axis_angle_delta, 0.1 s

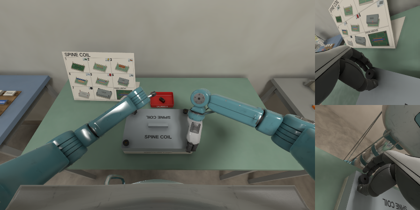R 307 -150 104, 0 0 -100, -96 29 0, 34, tips 15 23 124, 24 71 126, 7 71 126. L 485 144 103, 0 0 -100, -62 -79 0, 34, tips 15 -22 125, 24 -71 126, 6 -71 125. Base. Head 0 53. Camera 101 0 668, 60 0 -80, 0 -100 0

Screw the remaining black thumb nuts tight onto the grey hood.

right position: 0.0 0.0 0.0; rotation: -0.97 -0.16 -0.19 0.2; gripper: 3.1; thumb: 0.0 0.1 0.0; index: 0.0 -0.3 -0.1; middle: 0.0 -0.2 -0.1
left position: -0.1 0.0 0.0; rotation: 0.39 0.83 -0.40 0.3; gripper: 3.2; thumb: 0.0 -0.2 0.0; index: 0.0 0.2 0.0; middle: 0.0 0.1 0.0
base: 0.0 0.0 0.0
